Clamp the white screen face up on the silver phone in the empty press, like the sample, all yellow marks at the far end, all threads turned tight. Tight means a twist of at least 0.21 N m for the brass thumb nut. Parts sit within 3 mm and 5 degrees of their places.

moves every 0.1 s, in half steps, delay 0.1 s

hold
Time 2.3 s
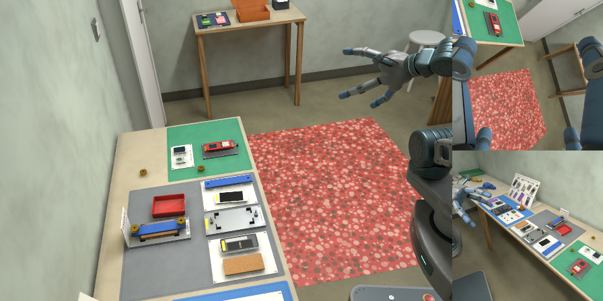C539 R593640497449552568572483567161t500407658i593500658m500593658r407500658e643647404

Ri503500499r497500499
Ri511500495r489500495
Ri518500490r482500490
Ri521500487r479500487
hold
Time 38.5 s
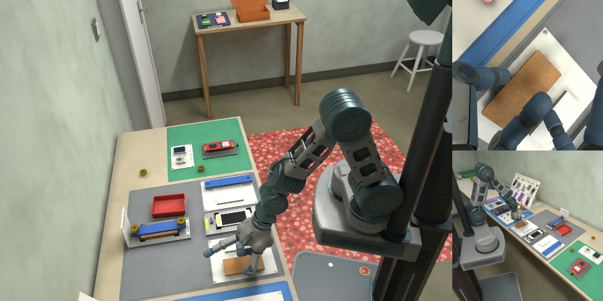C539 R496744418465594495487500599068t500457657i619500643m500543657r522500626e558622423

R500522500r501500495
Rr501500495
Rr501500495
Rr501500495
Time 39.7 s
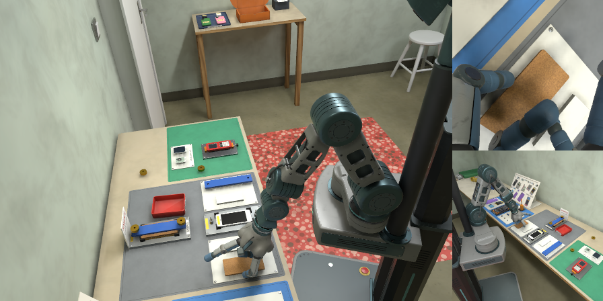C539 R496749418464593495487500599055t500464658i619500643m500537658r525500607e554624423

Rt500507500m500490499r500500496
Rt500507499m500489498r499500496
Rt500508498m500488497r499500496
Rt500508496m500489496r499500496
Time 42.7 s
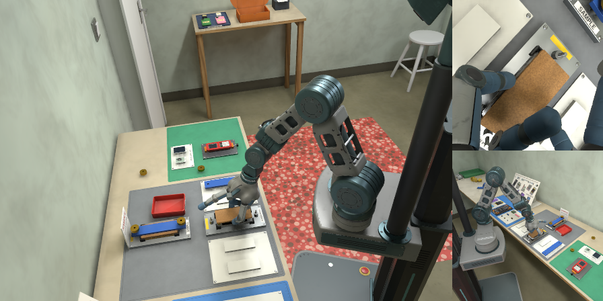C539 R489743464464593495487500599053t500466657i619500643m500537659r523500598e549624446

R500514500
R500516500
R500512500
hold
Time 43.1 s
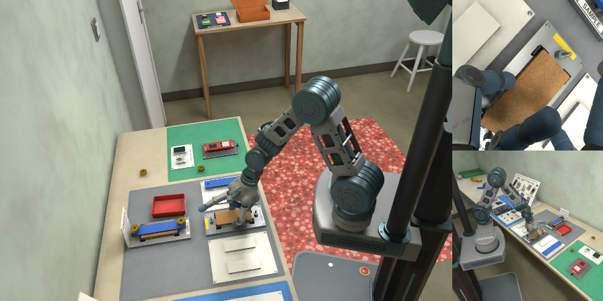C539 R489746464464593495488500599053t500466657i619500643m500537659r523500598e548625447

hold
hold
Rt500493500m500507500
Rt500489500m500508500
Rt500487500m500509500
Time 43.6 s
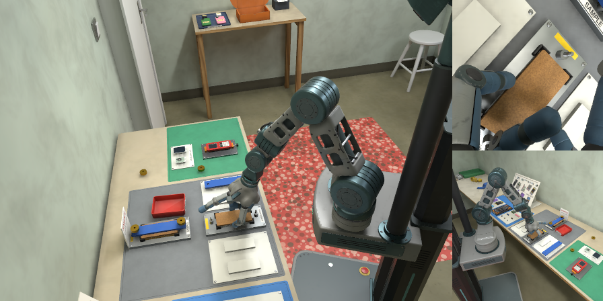C539 R489746464464593495488500599059t500462657i619500643m500540658r523500598e547626448

Rt500496500m500504500
Rt500503500m500500499
Rt500505500m500498499
hold
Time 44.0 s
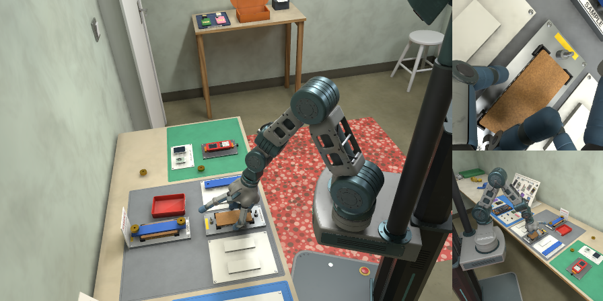C539 R489746464464593495488500599069t500457657i619500643m500545658r523500598e547626448

hold
Rm500499500
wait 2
R502480504
R499462513
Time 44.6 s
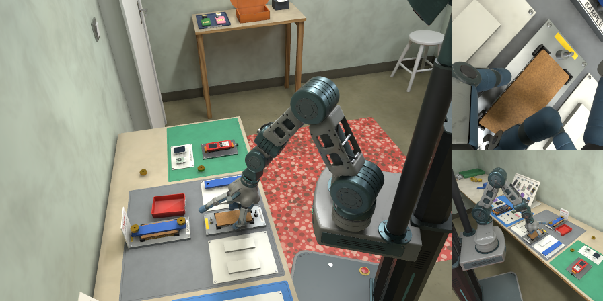C539 R489745464464593495488500599066t500459657i619500643m500543658r523500598e548625447

R495462544
R492474576501498497500
R490488601
R490494607
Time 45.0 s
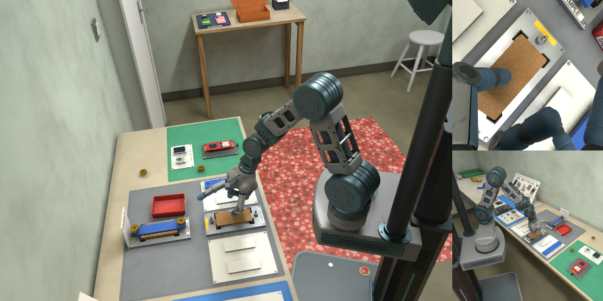C539 R488739475465594496487500599066t500459657i619500643m500543658r523500598e549624449

R491498609499500498500
R491498609500500496500
R489498603e478524558
R491498594
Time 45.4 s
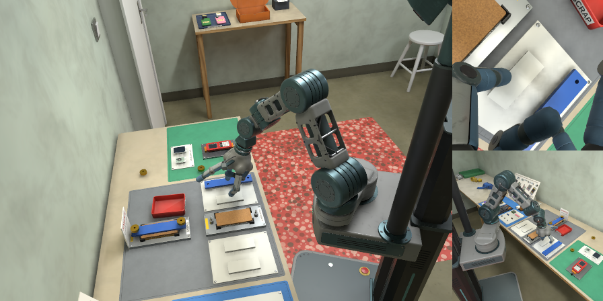C539 R486739498467594495487500599066t500459657i619500643m500543658r523500598e543627462

R495498572502500499500
R494498551
R496498526
R500500509500500500500
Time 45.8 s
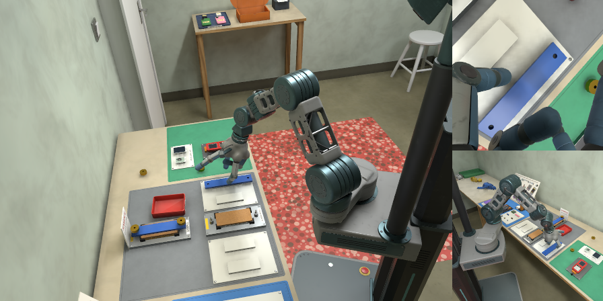C539 R485738512468595496487500599066t500459657i619500643m500543658r523500598e539631472

hold
hold
hold
R499516498
R499534498
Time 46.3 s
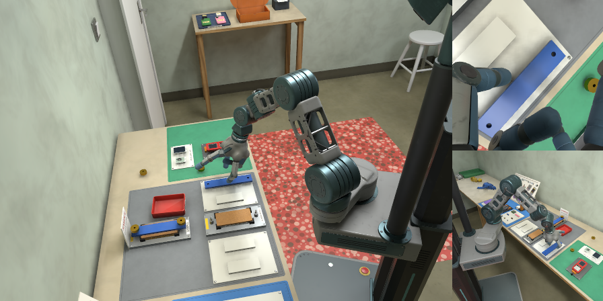C539 R485739512468595496487500599066t500459657i619500643m500543658r523500598e539631472

R499540498
R502534499
R502526499
R500520500
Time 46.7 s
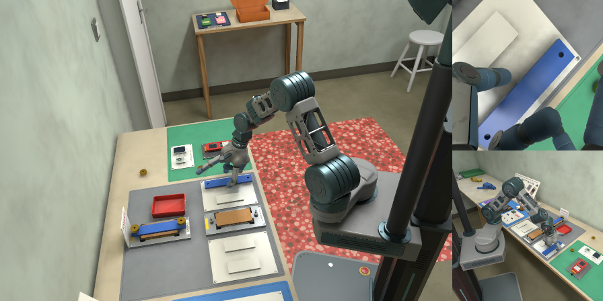C539 R485746512468595495487500599066t500459657i619500643m500543658r523500598e537634475

hold
hold
hold
Rt500510502m500495502
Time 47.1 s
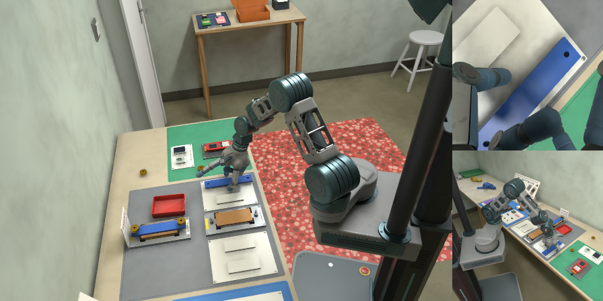C539 R485748512468595496487500599066t500459657i619500643m500543658r523500598e536635476

hold
Rt500512500m500494501
Rt500510499m500492500
Rm500491499
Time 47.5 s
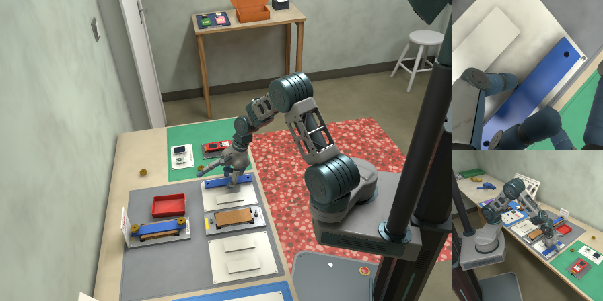C539 R485748512468595496487500599048t500471658i619500643m500537659r523500598e536635476

Rm500491499
Rm500491498
Rt500501499m500491498
Rm500490498
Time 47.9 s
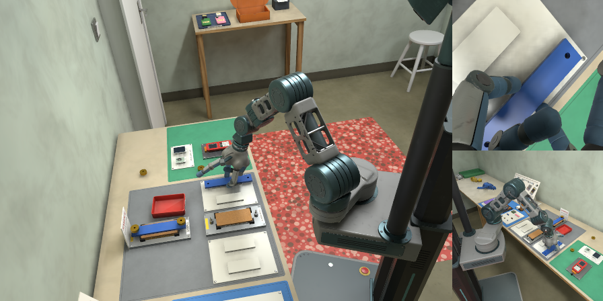C539 R485748512468595496487500599035t500475658i619500643m500529658r523500598e536635476

Rt500503498m500490498
Rt500505498m500489497
Rt500508497m500488495
Rt500510496
R500492500t500512496
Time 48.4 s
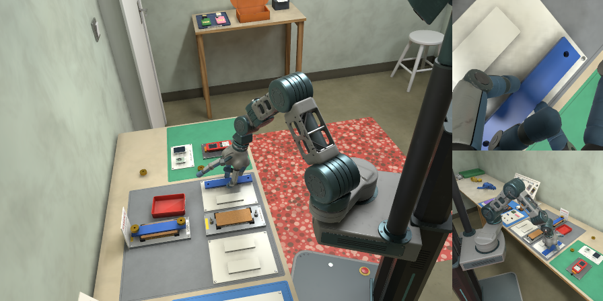C539 R485748512468595496487500599034t500474658i619500643m500526659r523500598e536635476

R500474500
R501458493
R503448477
R505458452
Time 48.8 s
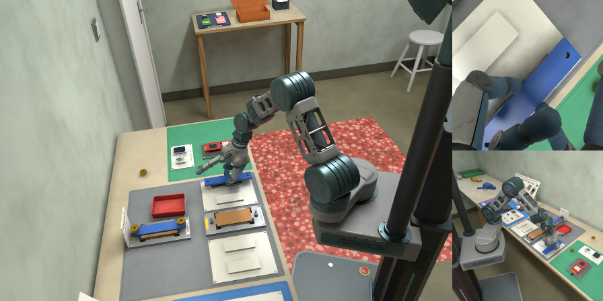C539 R485743512468595496487500599033t500476657i619500643m500528659r523500598e538632474

R506478421
R509494402e528482435
R510500395e530484434
R509500397e527482438
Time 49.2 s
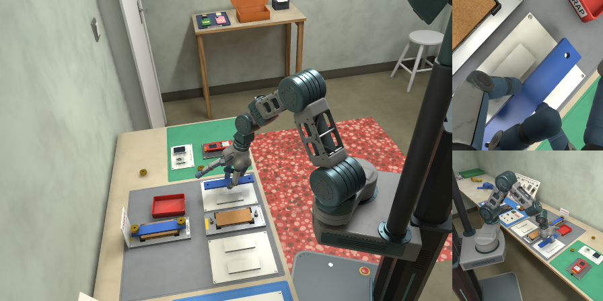C539 R487738494468595496487500599033t500476657i619500643m500528659r523500598e545626458

R508502405e524486446
R506502414
R508502424
R506504434
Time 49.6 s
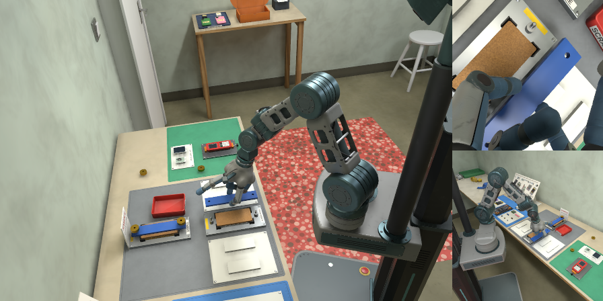C539 R488738475468595496487500599033t500476657i619500643m500528659r523500598e549623448

R505504443
R503502462
R502500484
hold
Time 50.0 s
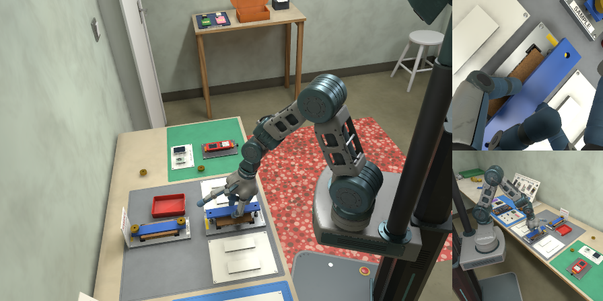C539 R489739465468595496487500599033t500476657i619500643m500528659r523500598e551623444

hold
R501504497
R500506496
hold
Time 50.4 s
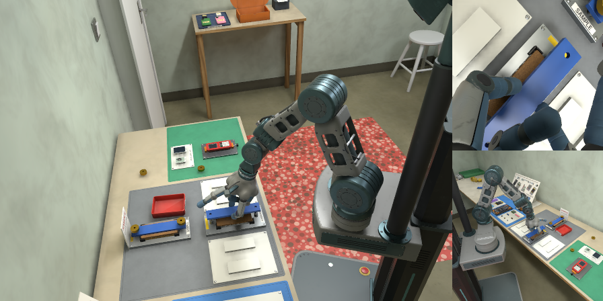C539 R489739464468595496487500599033t500476657i619500643m500528659r523500598e550623444

hold
R500500500
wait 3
R501502502
R501506502
R500512500
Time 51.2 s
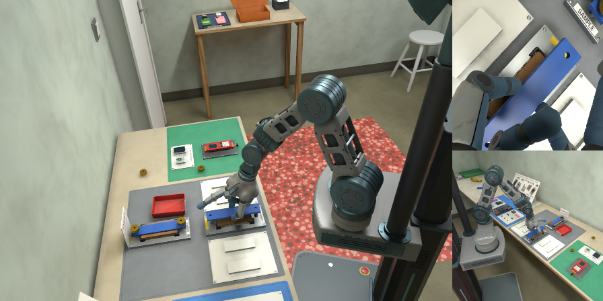C539 R489740464468595496487500599033t500476657i619500643m500528659r523500598e550623444

R500514500
R500514500
R500510500
hold
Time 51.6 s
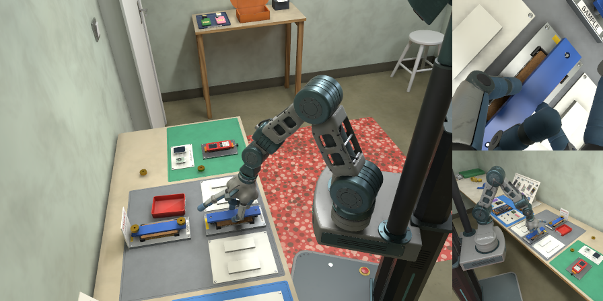C539 R489743464468595496487500599033t500476657i619500643m500528659r523500598e548624446

Rt500499500m500495498
Rm500491496
Rt500499500m500489496
R500500500t500490499m500501499
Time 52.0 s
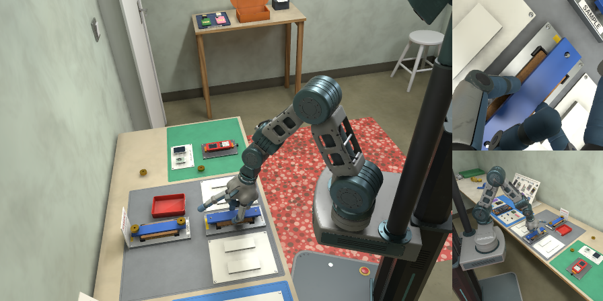C539 R489743464468595496487500599035t500474658i619500643m500527658r523500598e548624446

Rt500493497m500506499
Rt500491498
Rt500498500m500508500
Rt500501502m500504501
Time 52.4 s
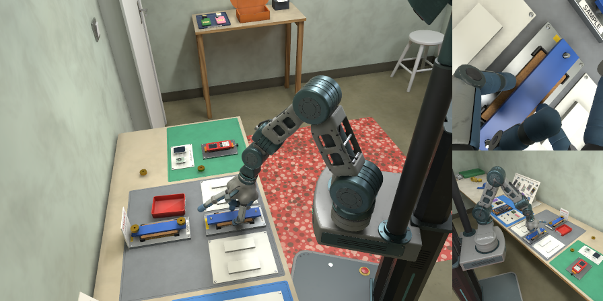C539 R489743464468595496487500599049t500464656i619500643m500532657r523500598e548624446

hold
Rt500502501
Rm500500499
hold
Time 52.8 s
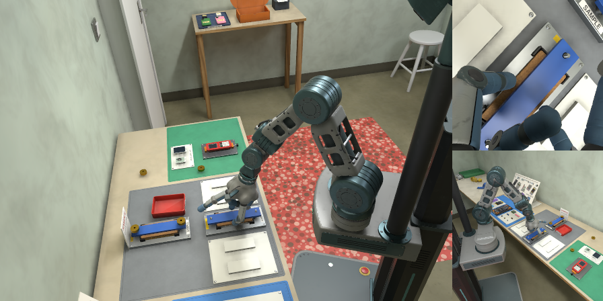C539 R489743464468595496487500599050t500467658i619500643m500535658r523500598e548624446

hold
R497478503500502500500
R491456509
R466452528501506502500
R439464549502508504500
